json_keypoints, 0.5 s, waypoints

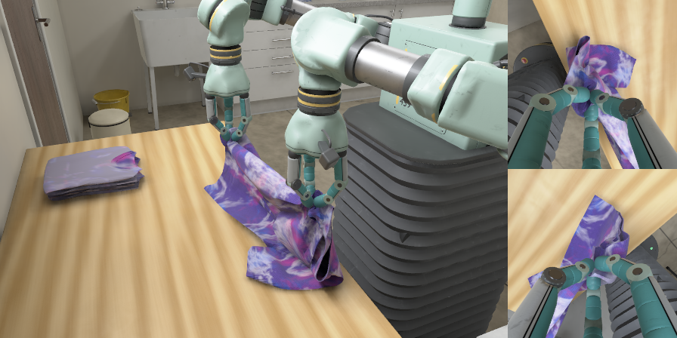R 502 -105 167, -1 0 -100, -98 -19 1, 3, tips 0 -5 148, 11 5 147, -10 8 148. L 454 166 160, 0 0 -100, 98 20 0, 3, tips 0 5 147, 11 -6 145, -9 -7 147. Base. Camera 731 632 509, -31 -82 -49, -93 36 0
{"right": {"points": [503.1, -104.9, 287.5, 514.0, -102.7, 167.4, 490.9, -107.2, 167.6], "thumb": [0.0, -5.1, 147.8], "index": [10.6, 5.4, 146.5], "middle": [-9.6, 7.6, 148.0]}, "left": {"points": [453.5, 165.9, 279.9, 465.2, 168.6, 159.9, 442.3, 164.1, 159.8], "thumb": [0.0, 4.7, 147.4], "index": [11.4, -5.6, 145.1], "middle": [-9.1, -7.1, 147.3]}, "base": [0.0, 0.0, 0.000]}

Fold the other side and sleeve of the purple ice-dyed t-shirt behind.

{"right": {"points": [489.3, -108.1, 294.6, 510.6, -103.9, 174.4, 465.7, -112.5, 174.8], "thumb": [0.0, 19.0, 131.8], "index": [-16.8, -9.2, 126.3], "middle": [20.0, -11.9, 124.2]}, "left": {"points": [439.8, 162.6, 286.5, 459.2, 166.9, 166.5, 420.0, 159.1, 166.5], "thumb": [0.0, -18.7, 131.8], "index": [-12.8, 7.3, 128.2], "middle": [18.4, 11.0, 125.6]}}
